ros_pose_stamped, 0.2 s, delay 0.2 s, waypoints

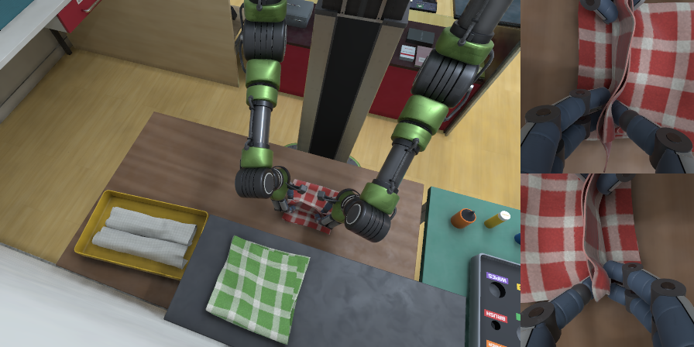R 392 -65 37, 5 34 -94, 100 -6 3, 0, tips 0 -10 147, 12 5 148, -12 6 147. L 399 38 36, -1 -39 -92, -100 7 -2, 0, tips 0 6 146, 12 -6 147, -12 -5 148. Base. Camera 762 -21 902, -45 -16 -88, -29 96 -2
right_pose: {position: {x: 0.3921, y: -0.0647, z: 0.0374}, orientation: {x: -0.717, y: -0.676, z: -0.135, w: 0.109}}
right_gripper: {position: 0.0000}
right_thumb: {thumb_x: 0.0000, thumb_y: -0.0101, thumb_z: 0.1466}
right_index: {index_x: 0.0115, index_y: 0.0051, index_z: 0.1479}
right_middle: {middle_x: -0.0115, middle_y: 0.0057, middle_z: 0.1474}
left_pose: {position: {x: 0.3985, y: 0.0377, z: 0.0360}, orientation: {x: 0.669, y: -0.716, z: 0.142, w: 0.139}}
left_gripper: {position: 0.0000}
left_thumb: {thumb_x: 0.0000, thumb_y: 0.0061, thumb_z: 0.1460}
left_index: {index_x: 0.0115, index_y: -0.0059, index_z: 0.1472}
left_middle: {middle_x: -0.0115, middle_y: -0.0051, middle_z: 0.1479}
base: {forward: 0.0000, left: 0.0000, turn_left: 0.000}

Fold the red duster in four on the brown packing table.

right_pose: {position: {x: 0.3974, y: -0.0646, z: 0.0319}, orientation: {x: -0.713, y: -0.678, z: -0.151, w: 0.095}}
right_gripper: {position: 0.0111}
right_thumb: {thumb_x: 0.0000, thumb_y: -0.0177, thumb_z: 0.1450}
right_index: {index_x: 0.0115, index_y: 0.0165, index_z: 0.1456}
right_middle: {middle_x: -0.0115, middle_y: 0.0172, middle_z: 0.1458}
left_pose: {position: {x: 0.4051, y: 0.0379, z: 0.0302}, orientation: {x: 0.665, y: -0.718, z: 0.165, w: 0.120}}
left_gripper: {position: 0.0109}
left_thumb: {thumb_x: 0.0000, thumb_y: 0.0180, thumb_z: 0.1460}
left_index: {index_x: 0.0115, index_y: -0.0170, index_z: 0.1467}
left_middle: {middle_x: -0.0115, middle_y: -0.0172, middle_z: 0.1468}
base: {forward: 0.0000, left: 0.0002, turn_left: 0.000}
